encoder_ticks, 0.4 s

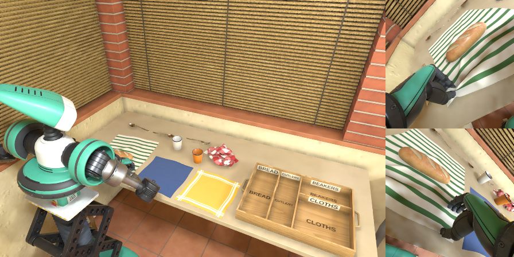R joints 34 33 -71 123 3 -91 75, 369 -30 816, -1 0 -100, 100 -3 -1, 56, tips 15 11 124, 21 82 126, 4 82 125, -12 83 122, -28 85 109. L joints -7 59 -23 133 14 -64 54, 368 220 815, 1 0 -100, -100 2 -1, 0, tips 15 -35 124, 22 -49 125, 4 -49 125, -13 -47 122, -28 -49 109. Torso joints 283. Base. Camera -555 -961 1915, 76 37 -54, 44 -90 -1
2440,2420,1244,3445,2084,1016,2903,56,15,11,124,21,82,126,4,82,125,-12,83,122,-28,85,109,1963,2714,1789,3567,2210,1322,2657,0,15,-35,124,22,-49,125,4,-49,125,-13,-47,122,-28,-49,109,283,0,0,2048

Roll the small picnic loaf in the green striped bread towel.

2437,2418,1242,3434,2080,1025,2904,56,15,11,124,21,82,126,4,82,125,-12,83,122,-27,84,110,1963,2711,1786,3559,2206,1327,2656,0,16,-44,122,21,-43,123,4,-48,125,-13,-47,122,-28,-49,109,283,0,0,2048
